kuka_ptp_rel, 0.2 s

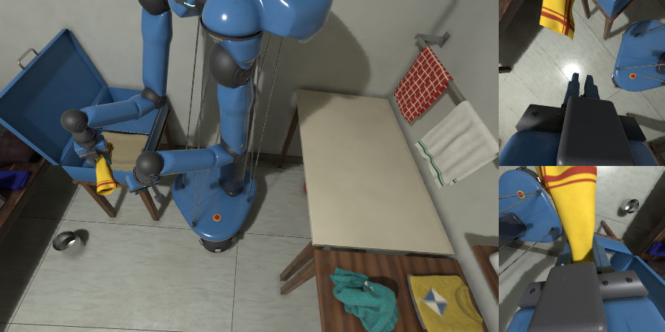R joints -19 11 103 0 -114 -59, 465 -79 377, 0 0 -100, 98 -21 0, 38. L joints -1 -11 130 20 -103 -84, 399 133 409, 24 -34 -91, -97 1 -26, 14. Torso joints 691. Base. Camera 412 677 1215, -41 -41 -81, -80 60 10

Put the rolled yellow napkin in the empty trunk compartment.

R: PTP_REL {A1 0.07, A2 0.01, A3 -0.05, A4 0.03, A5 0.03, A6 -0.06}
R: GRIP(33.9)
L: PTP_REL {A1 -0.10, A2 0.05, A3 -0.05, A4 -0.05, A5 0.00, A6 0.08}
SET_base({forward 0.0, left -1.0, turn_left -0.20})
